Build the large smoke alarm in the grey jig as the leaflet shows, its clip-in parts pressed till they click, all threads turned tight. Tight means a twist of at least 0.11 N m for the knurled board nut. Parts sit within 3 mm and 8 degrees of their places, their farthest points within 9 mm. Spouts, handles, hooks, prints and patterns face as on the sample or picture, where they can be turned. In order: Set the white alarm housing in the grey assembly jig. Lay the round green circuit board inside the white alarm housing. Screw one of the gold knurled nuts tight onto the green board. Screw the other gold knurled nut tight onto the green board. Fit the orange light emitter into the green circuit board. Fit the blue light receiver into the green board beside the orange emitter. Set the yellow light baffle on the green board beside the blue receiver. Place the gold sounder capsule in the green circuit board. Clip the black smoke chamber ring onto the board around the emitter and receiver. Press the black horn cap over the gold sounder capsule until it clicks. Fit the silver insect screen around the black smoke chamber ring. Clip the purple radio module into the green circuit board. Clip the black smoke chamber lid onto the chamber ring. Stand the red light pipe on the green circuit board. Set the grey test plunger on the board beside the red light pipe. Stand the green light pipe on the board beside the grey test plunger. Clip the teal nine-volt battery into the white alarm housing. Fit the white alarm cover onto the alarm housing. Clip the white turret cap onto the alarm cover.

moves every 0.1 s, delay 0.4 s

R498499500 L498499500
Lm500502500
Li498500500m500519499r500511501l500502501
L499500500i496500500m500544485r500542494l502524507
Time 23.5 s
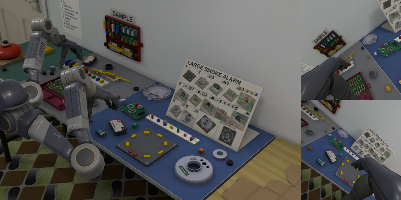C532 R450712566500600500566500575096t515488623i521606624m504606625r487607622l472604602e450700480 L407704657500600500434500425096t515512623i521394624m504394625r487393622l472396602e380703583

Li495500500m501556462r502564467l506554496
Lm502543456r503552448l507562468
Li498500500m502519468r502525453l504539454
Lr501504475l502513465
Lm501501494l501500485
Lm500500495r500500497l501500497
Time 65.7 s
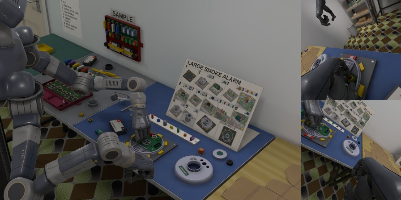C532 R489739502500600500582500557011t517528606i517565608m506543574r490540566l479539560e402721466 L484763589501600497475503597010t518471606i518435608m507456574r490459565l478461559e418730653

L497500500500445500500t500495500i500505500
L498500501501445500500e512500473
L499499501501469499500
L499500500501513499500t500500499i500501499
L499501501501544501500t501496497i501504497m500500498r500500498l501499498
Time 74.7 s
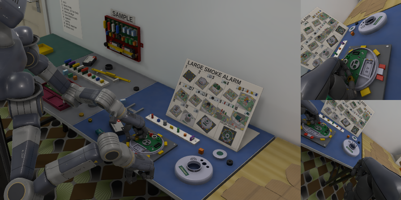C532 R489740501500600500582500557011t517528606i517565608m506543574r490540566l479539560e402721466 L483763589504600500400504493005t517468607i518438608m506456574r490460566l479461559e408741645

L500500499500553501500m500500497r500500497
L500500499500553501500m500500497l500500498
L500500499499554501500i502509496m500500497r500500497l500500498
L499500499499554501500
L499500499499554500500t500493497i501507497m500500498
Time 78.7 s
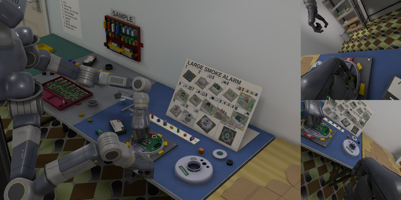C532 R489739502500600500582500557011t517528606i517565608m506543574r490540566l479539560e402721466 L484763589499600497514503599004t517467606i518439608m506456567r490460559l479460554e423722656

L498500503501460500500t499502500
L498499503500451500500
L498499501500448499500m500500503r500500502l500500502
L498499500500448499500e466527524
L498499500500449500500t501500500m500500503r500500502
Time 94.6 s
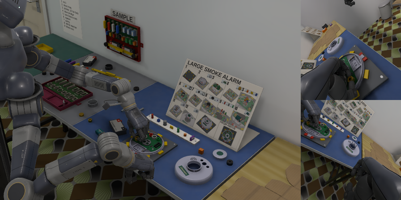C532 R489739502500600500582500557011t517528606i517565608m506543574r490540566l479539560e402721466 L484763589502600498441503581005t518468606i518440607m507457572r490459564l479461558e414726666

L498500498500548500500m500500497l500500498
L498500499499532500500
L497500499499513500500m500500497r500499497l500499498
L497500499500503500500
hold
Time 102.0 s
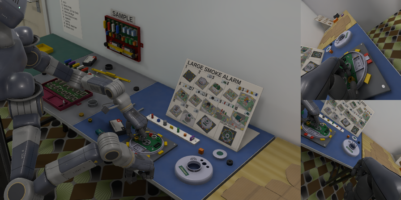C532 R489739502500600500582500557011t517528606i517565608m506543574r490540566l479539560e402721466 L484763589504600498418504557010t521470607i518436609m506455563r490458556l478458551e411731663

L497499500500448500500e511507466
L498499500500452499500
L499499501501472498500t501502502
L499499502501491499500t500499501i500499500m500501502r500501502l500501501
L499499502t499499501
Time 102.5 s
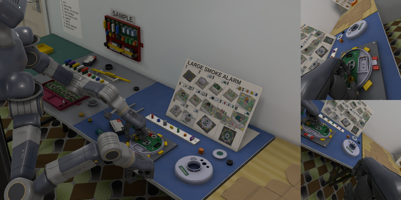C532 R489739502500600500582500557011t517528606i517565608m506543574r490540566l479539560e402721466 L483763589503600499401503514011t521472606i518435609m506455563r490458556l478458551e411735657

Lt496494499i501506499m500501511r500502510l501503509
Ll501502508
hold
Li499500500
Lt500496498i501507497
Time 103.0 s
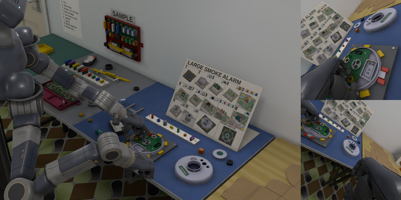C532 R489739502500600500582500557011t517528606i517565608m506543574r490540566l479539560e402721466 L483763590504600501402504479012t521472607i518435609m506456564r490459558l478459552e414735648

Lt501487493i503515491m500500497r500500497l501499498
Lt502479487i505522484
Lt502478486i505523483m500500497l501500497
L499499500500502500500t503476485i506524483m500500497r500500497l501500498
L499500500500509500500m500500497l500500498
L499500501500515500500i506525482m500500497r500500497l500500498
L499500501500517500500m500500497r500500497l500500498
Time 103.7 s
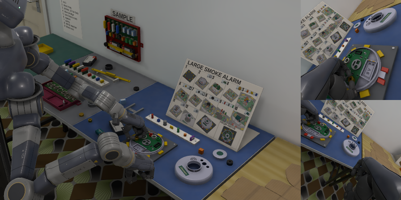C532 R489739502500600500582500557011t517528606i517565608m506543574r490540566l479539560e402721466 L483763589504600502402504480004t518467606i518440608m506457571r490460564l479460558e415735648

L500500500500518500500
L499500500499519500500m500500497r500499497l500499498e495497515
L499500499499519500500
L499501499500518500500
L499501499500518499500i506524481m500499498r500499499l500499498
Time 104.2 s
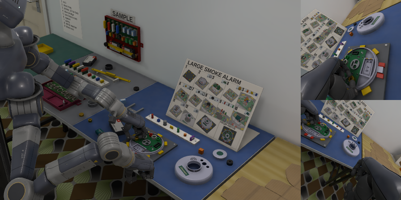C532 R489739502500600500582500557011t517528606i517565608m506543574r490540566l479539560e402721466 L483763590504600501400504498003t520467606i518440609m506457567r490460560l479460555e412735652

L499501498500519500500
L499501498500519500500
L498501498500519500500t496476484r500499499
L498501498500517500500
L498501499499510500500
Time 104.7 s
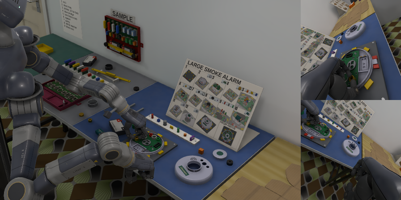C532 R489739502500600500582500557011t517528606i517565608m506543574r490540566l479539560e402721466 L484763590504600499405504531004t523467607i518440609m506456564r490459557l478459552e410734659

hold
L498501500500501500500
hold
L498501500500502500500e503496502
L498501500500508500500t495476483i506525480m500499500r500499499
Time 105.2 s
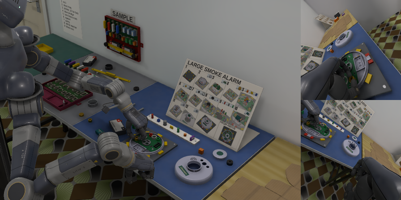C532 R489739502500600500582500557011t517528606i517565608m506543574r490540566l479539560e402721466 L484763589504600498418504557004t524467607i518440609m506456563r490458556l478459551e410731663

L498501500500512500500
L499501500501508500500
hold
L498501501500501500500
hold
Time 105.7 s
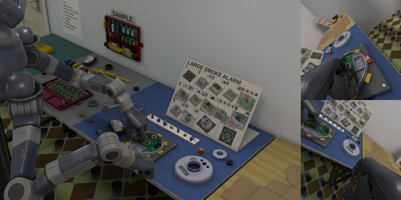C532 R489739502500600500582500557011t517528606i517565608m506543574r490540566l479539560e402721466 L484762589504600497421505561004t524467607i518441609m506455563r490458556l478459551e411730664

hold
L498500501
L498499501t498482490i505520486
Lt498493497i502508496
Lt500501500i500499500
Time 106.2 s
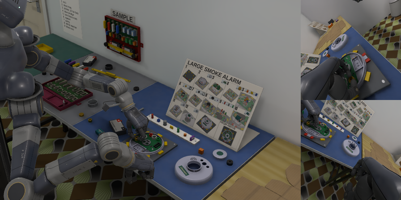C532 R489740502500600500582500557011t517528606i517565608m506543574r490540566l479539560e402721466 L484762589504600497426504567004t524467607i518441609m506455563r490457556l478459551e412729665

Lt500503500i500498500
Lt500504500i499496500
Lt500504500i499496500
Lt500502500m500500501r500500501
Lt497500499i500499499m500501505r500501502l500501501
L500498500t495499499m500501506r500502506l501502505
L499493500m500500506r500501504
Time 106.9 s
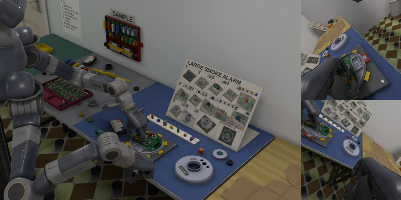C532 R489739502500600500582500557011t517528606i517565608m506543574r490540566l479539560e402721466 L483762589503600497426504567008t524469607i518438609m506455563r490457556l478459551e412729665

L499486501t497499500m500500506r500501506
L499476501t498500500m500501505r500501505l500500505
L499470500m500500502r500501505
L499474500t499500500m500500502r500500502l500501502
L499482500r500500501l500500501
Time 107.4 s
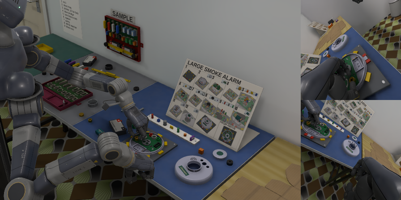C532 R489739502500600500582500557011t517528606i517565608m506543574r490540566l479539560e402721466 L483761589504600497426504567009t519470606i518436608m506455569r490459561l479461555e412729665

L499490500
hold
hold
hold
hold
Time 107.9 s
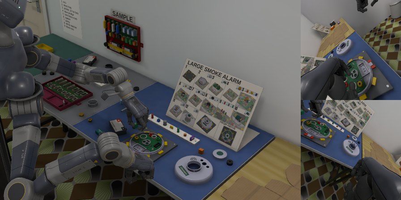C532 R489739502500600500582500557011t517528606i517565608m506543574r490540566l479539560e402721466 L484749589504600498426504567009t518470606i518436608m506456574r490460566l478461559e416724666

hold
L499500502
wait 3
Lt500501501i500499502
Lt500506508i498491510
Lt501522517i497475517
Lt500532517i498466514
Lt501534509i500472506
Lt498522501i501483498
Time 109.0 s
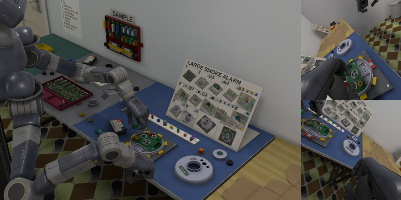C532 R489739502500600500582500557011t517528606i517565608m506543574r490540566l479539560e402721466 L484749589504600497426504567009t518470607i518436609m506456574r490460566l478461560e416724666

Lt497512498
hold
hold
hold
hold
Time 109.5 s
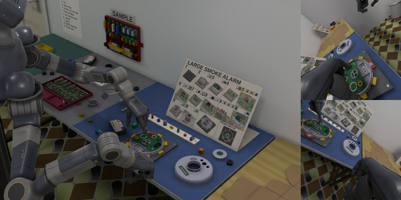C532 R489739502500600500582500557011t517528606i517565608m506543574r490540566l479539560e402721466 L484749589504600498426504567066t518508624i515398625m506456574r490460566l478461560e416724666

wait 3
R495500508500498500500 L498494505
R491501516500496500500 L497488511
R485502528500494500500e498504502 L494487525e493494516
R480503539500493499500e498506504 L491489539500500501500t500490502i500510502
R477503546500492499500e500509506 L489492549500501501500t500482502i500518502
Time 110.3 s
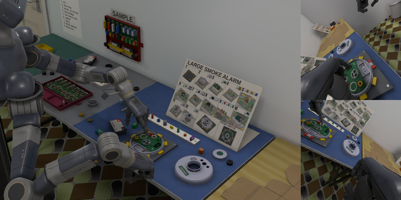C532 R489739502500600500582500557011t517528606i517565608m506543574r490540566l479539560e402721466 L484749589504600498426504567072t515512623i515394624m506456574r490460566l478461560e416724666

R476504548501490500500e504510507 L488496552i500517501
R476505549501490500500e507509508 L489498552t500488500i500512500
R476505549501490500500e509508508 L489498552501501501500t500489500i500511500
R476504549500490500500 L489498552t500487500i500512500
R475504548500490500500 L489498553t500488500i500512500
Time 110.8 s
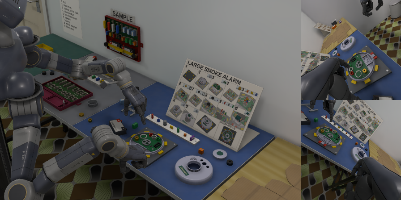C532 R481741518501600500575500566011t517528606i517565608m506543574r490540566l479539560e401724468 L481743605503600498426504567059t515504624i515404625m506456574r490460566l478461560e409722675

R475505548501490499500 L489498553501501501500t500490500i500512500
R476505548501491499500 L489498552t500491500i500510500
R476504549501491500500e528505514 L489497552t500491500i500505500
R476504549501490500500 L489498552t500497499i500505499
R476505548501490500500 L489498552501501501500t501483495i502519494m500500498r500500498l501500498e484491511
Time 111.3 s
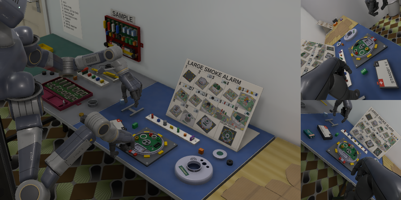C532 R468744545500600500561499579011t517528606i517565608m506543574r490540566l479539560e407728473 L475742634502600498427503568029t515484625i515424625m506456574r490460566l478461560e393724684

R476505548501490500500 L489498552t500497499i500504499m500501500r499500500l501500500e487489511
R476505548501490500500 L489497552t501486497i502511497m500500498r500500498l501500499e489490510
R475505547501490500500 L489498552t499506502i498490503m500500501r500500501l500500501e492490509
R476504547501491499500 L489498552501501500500e495487509
R476504548501491499500 L489498551
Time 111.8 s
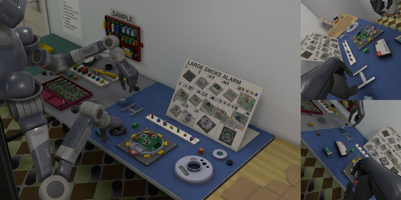C532 R456747572501600502546498589011t517528606i517565608m506543574r490540566l479539560e422732482 L469741662501600499428502569010t515472624i516438624m506456574r490460566l478461559e383723690

R475505548501490500500 L489497551501501501500
R475505548501490500500 L489497551
R476505547501490499500e520495545 L490497548i500499500
R476506546501490500500e516493543 L491498543
R479510542502491500500e509495538 L493498532
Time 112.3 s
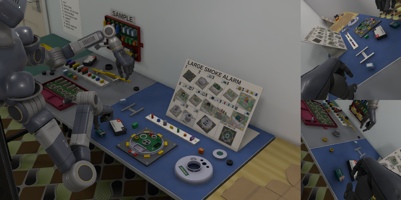C532 R443750598501600503529497596011t517528606i517565608m506543574r490540566l479539560e439734502 L464740692501600500429501570010t515471624i515436625m507456574r490460566l479461559e378717695

R482515536502493500500 L495498520
R488517522501495500500 L497498508501501500500
R494515509 L499498501
R498509501
hold
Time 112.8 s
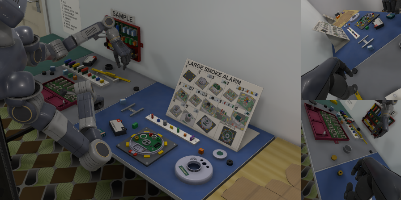C532 R430754624500600503511497599011t517528606i517565608m506543574r490540566l479539560e448731526 L459740716500600500429501571012t515472624i515435625m507456574r490460566l479461559e380708699

hold
hold
R500500499
hold
L499499498
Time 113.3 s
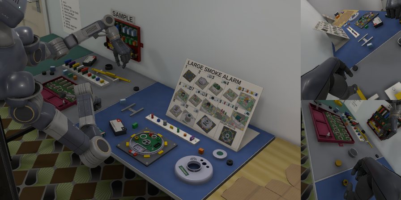C532 R427760631500600504507496600011t517528606i517565608m506543574r490540566l479539560e447733531 L458739719500600500430500571012t515472624i515435625m507456574r490460566l479461559e381706699

L499499497
hold
L500498498
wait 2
R500505498
R500510497501500499500
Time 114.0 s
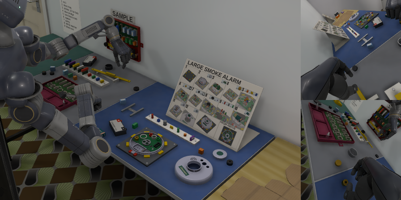C532 R427760631500600504507496600011t517528606i517565608m506543574r490540566l479539560e447733531 L458740719500600500430500571012t515472624i515435625m507456574r490460566l479461559e381707699

R500512498
R499512498
R499512499
R499510499
R500506499
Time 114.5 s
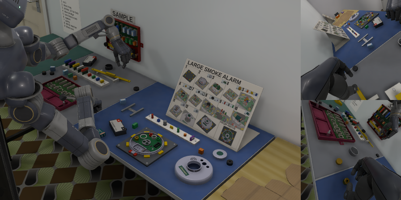C532 R427763630501600505507495600011t517528606i517565608m506543574r490540566l479539560e446734529 L459739719500600500430500571012t515472624i515435625m507456574r490460566l479461559e381707699

hold
hold
Rt500504500i500496500
Ri500495500
Ri501495500
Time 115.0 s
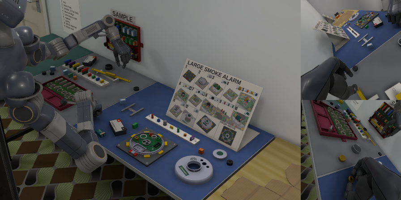C532 R428768630501600505507495600011t517528606i517565608m506543574r490540566l479539560e443736528 L459739719500600500430500571012t515472624i515435625m507456574r490460566l479461559e381707699

Rt501503500i501495500
Rt500499500i500499500
Rt500501499i500497498m500500499r500500499l500500499
Rt501504498i501496497m500500497r500500497l501500497
Rt501505497i501495497
R499499499t501506498i501494498m500500497r500500497
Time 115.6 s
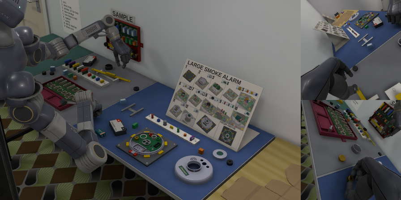C532 R428768630501600505507495600006t517532606i518560608m506543574r490540566l479539560e443736528 L459739718500600500430500571012t515472624i515435625m507456574r490460566l479461559e381707699

R499496499m500500497r500500497l501500498
R499493499m500500497l501500498
R499491499m500500497r500500497l500500498
R499492498m500500497r500500497l500500498
R499495498
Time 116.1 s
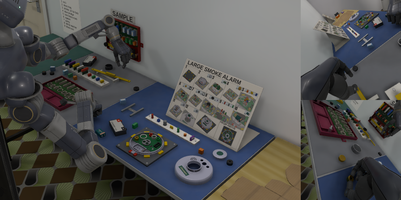C532 R427768630501600505507495600004t518532606i518560607m506543571r490540563l479539557e443736528 L459739718500600500430500571012t515472624i515435625m507456574r490460566l479461559e381707699

Rm500500497r500501497l500501498
hold
R500499499
R500498499m500501498r499501499l500501498
R500493499e506494502
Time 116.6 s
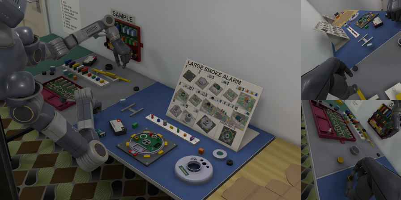C532 R427765630501600505507495600004t518533606i518560608m506543566r490540559l479540554e444736528 L459739718500600500430500571012t515472624i515435625m507456574r490460566l479461559e381707699

R500485498
R507477493500499500500r500502499
R515473486
R527478478500498500500 L499499498
R535487471500497500500
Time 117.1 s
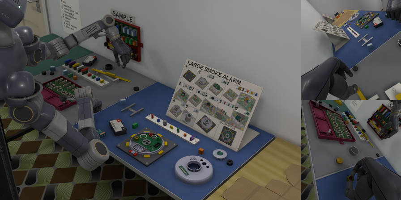C532 R428763630501600505507495600005t518533606i518560608m506544563r490541557l478541551e446735529 L459739718500600500430500571012t515472624i515435625m507456574r490460566l479461559e381707699

R539495467500497500500
R540498467499497500500e499493466
R540500467499497500500e498492470
R540500468e496493473
R540500468500498499500e496493476
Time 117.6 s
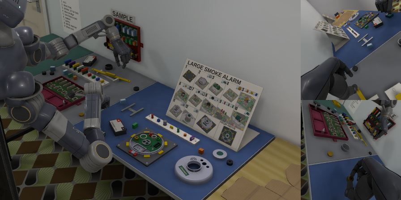C532 R441752620501600505503495600005t518533606i518560608m506544563r490543556l478541551e449730521 L459739718500600500430500571012t515472624i515435625m507456574r490460566l479461559e381707699

R540499467500497499500
R540499467499497500500
R540499467499497500500
R540500468500497500500
R540500468500497499500
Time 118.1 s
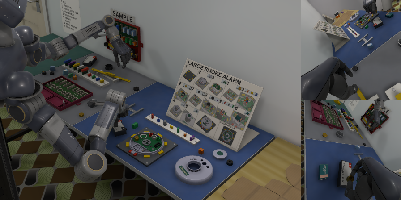C532 R463753602501600505498495600005t518533606i518560608m506544563r490543556l478541551e447726504 L459739718500600500430500571012t515472624i515435625m507456574r490460566l479461559e381707699

R540500467500497499500 L499499499
R539502468499497499500e507488496
R535508471e507490498
R529513476500498500500e505494502
R517516485
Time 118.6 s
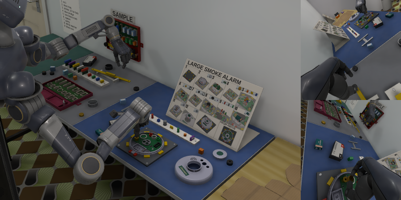C532 R486753585501600504493496600005t518533606i518560608m506544563r490543556l478541551e446723497 L459739718500600500430500571012t515472624i515435625m507456574r490460566l479461559e381707699

R507515494
R501509498
hold
hold
hold
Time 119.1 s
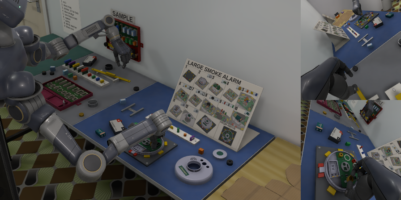C532 R501759573500600504489496599005t518533606i518560608m506544563r490543556l478541551e449719496 L459739718500600500430500571012t515472624i515435625m507456574r490460566l479461559e381707699

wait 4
R499502499500500499500
R499505500
R499507500
R499506499500503499500
R499503498499521499500
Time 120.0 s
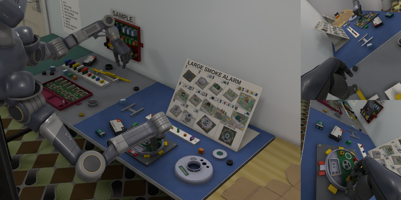C532 R501760573501600504489496599005t518533606i518560608m506544563r490543556l478541551e448720497 L459739718500600500430500571012t515472624i515435625m507456574r490460566l479461559e381707699

R499502498499540500500e477515484
R499502497500549500500
R499501497501550500500
R499501498501549500500
R498501498500549500500
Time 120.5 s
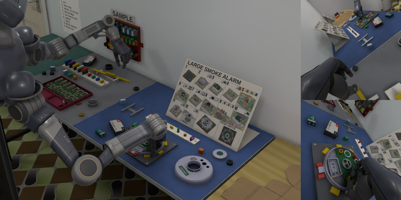C532 R501763573503600502510498599005t518533606i518560608m506544563r490543556l478541551e445723495 L459739718500600500430500571012t515472624i515435625m507456574r490460566l479461559e381707699

R498501498500550500500
R498501498500551500500
R498501499500552500500e511509536
R498501499500551499500
R498501499499535499500
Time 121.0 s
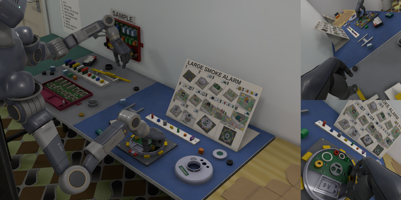C532 R501763572504600500585497552005t517533606i518560608m506544563r490543556l478541551e434734495 L458739718500600500430500571012t515472624i515435625m507456574r490460566l479461559e381707699

hold
R499501498500503500500
hold
Rt500504498i501495498
Rt500502499i500498499
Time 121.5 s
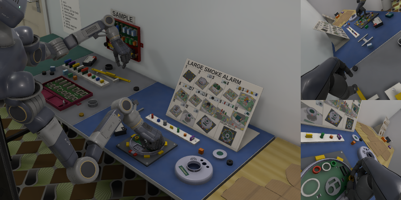C532 R500763572503600497597496477005t517533606i518560608m506544563r490543556l478541551e438738512 L459739719500600500430500571012t515472624i515435625m507456574r490460566l479461559e381707699

Rt500499500i500501500
Rt500498500i500502500
Rt500496501i500503500
hold
Rt500498500i500502500m500500501
Rm500499505r500499502l501498503
R499499499500499500500m500500506r500498506l500498505
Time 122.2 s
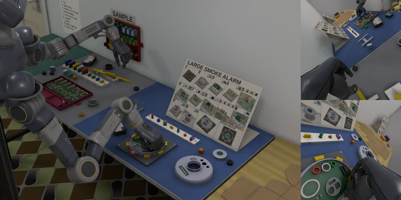C532 R500763571503600497597496477006t517532606i518561608m506544563r490543556l478541551e438738512 L458739718500600500430500571012t515472624i515435625m507456574r490460566l479461559e381707699

R500499499501484500500i499501500m500500506r500498504l500499504e495499485
R501499499502464499500m500500506r500497504l500500503
R500499498502454499500m500499505r500499505l500501503e483498464
R500499499501451500500m500500502
R500499500501451500500m500500502l500500502
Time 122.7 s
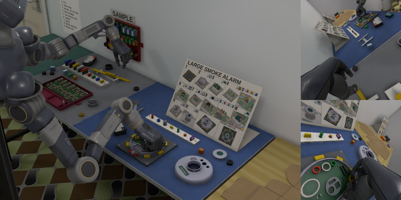C532 R500763572503600497598497480010t517529606i518564608m506544568r490541560l478539554e438738512 L458739719500600500430500571012t515472624i515435625m507456574r490460566l479461559e381707699

R500499501501451500500
R499500502501451500500r500500501l501500501
R497500504501451501500i500498499l501500501
R495500506501450501500
R492500508501449501500t500502500i501496499l500499501
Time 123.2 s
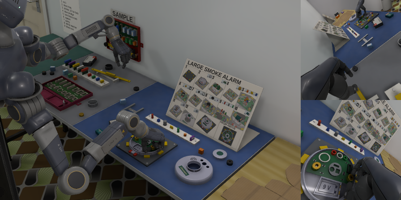C532 R501763571503600501579496561011t517529606i517566608m506543573r490540565l478540558e433735496 L459739718500600500430500571012t515472624i515435625m507456574r490460566l479461559e381707699

R488499509500448501500t500505500i501495500
R486498510500451501500i500496501e534476530
R483499508500482501500e511492510
R487500502499524500500e482513484
R495500496499546500500t501499500e470521475
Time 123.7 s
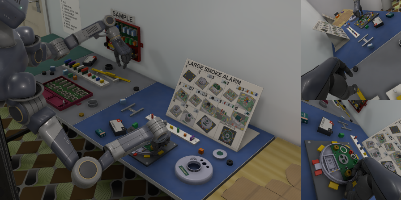C532 R505763570501600504503496600008t517530606i518562607m506543574r490540566l479539559e444723493 L459739718500600501430500571012t515472624i515435625m507456574r490460566l479461559e381707699

R499501497500549500500t502503498i501495497m500500499r500501498l501500499e471519480
R500502498500548500500t502507496i502491495m500500497r500500497l501500497
R500501498500547500500t501508496i502489494
R499500498500548500500m500500497r500500497l501500497
R499500498500549499500i501491496m500500497r500500497l501500497
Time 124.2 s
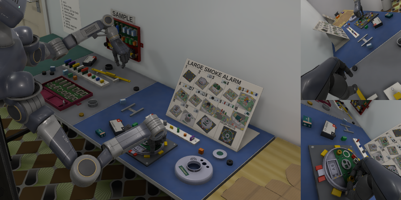C532 R500763572501600504518496598006t517532607i518561609m506543574r490540566l478539560e445722493 L458739718501600500430500571012t515472624i515435625m507456574r490460566l479461559e380707699

R500500497501551499500m500500497
R499500498502556500500m500500497r500500497l500500498
R499500497500558500500t502506497i501492496l500500498e513510542
R499500497499557500500t500502499i502497499m500500501r500501500l501500500
R499500498500554499500t499499500i501500500r500500502l500500501
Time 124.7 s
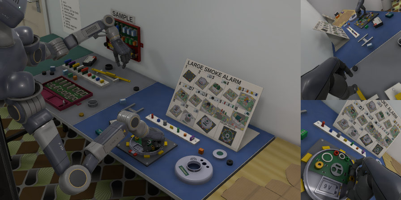C532 R501763572504600501586496551004t516533606i521560608m506544569r490540561l479539555e435732493 L458739718500600500430500571012t515472624i515435625m507456574r490460566l479461559e381707699

R498500498500535499500t499498500i501502500r500500502e516496531
R498500498500513500500t499496500i501504500l500500501
Rt499497501
R499499499500500500500t499498500i500502500
Rt500500499i498502500m500500503r500500502l500500502
